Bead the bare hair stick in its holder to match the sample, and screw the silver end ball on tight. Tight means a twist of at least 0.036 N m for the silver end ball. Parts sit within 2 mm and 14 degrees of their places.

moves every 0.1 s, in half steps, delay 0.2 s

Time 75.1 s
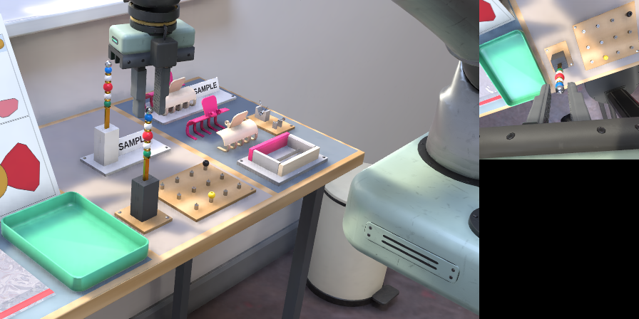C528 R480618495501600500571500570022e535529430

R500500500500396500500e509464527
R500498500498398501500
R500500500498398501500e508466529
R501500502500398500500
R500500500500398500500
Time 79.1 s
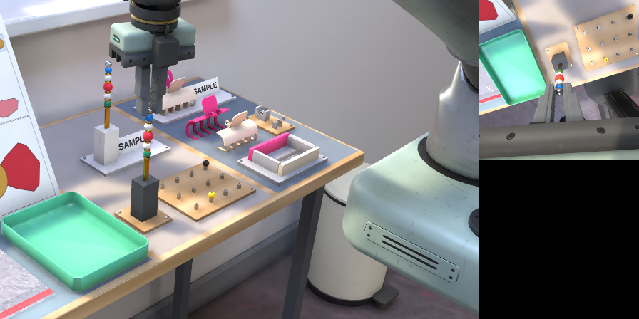C528 R480618495500600500592500539011e534534427

R499502498500602500500
R499502498500602500500e492536486
R500500500499602498500
R499500498499604498500
R499500498500604500500e493534490
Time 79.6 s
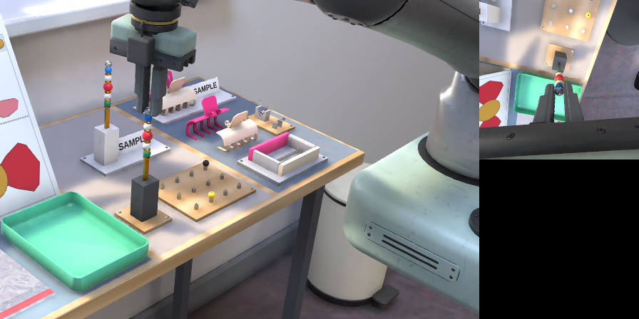C528 R480618495500600500583500444011e532544423

R499500498500602500500
R500500500500602500500
R498500501498602501500e495526493
R497502499498604501500
R499502498500604500500
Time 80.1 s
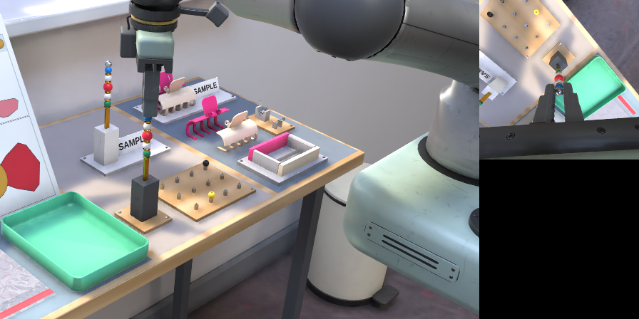C528 R480618495500600500497500400011e531552421

R500500500500596500500e499524492
R500500500500558500500
R500500500500518500500
hold
hold
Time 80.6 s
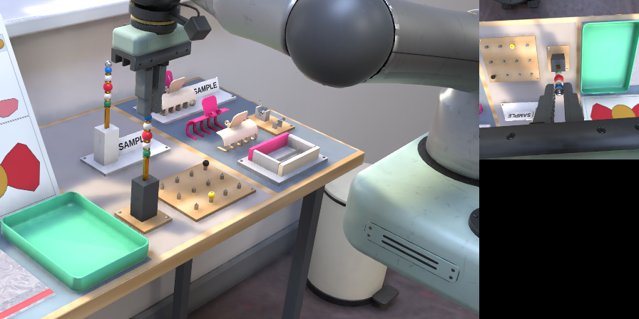C528 R480618495500600500436500423011e530556420

R500500500500500500511
hold
hold
hold
R500500500500476500500
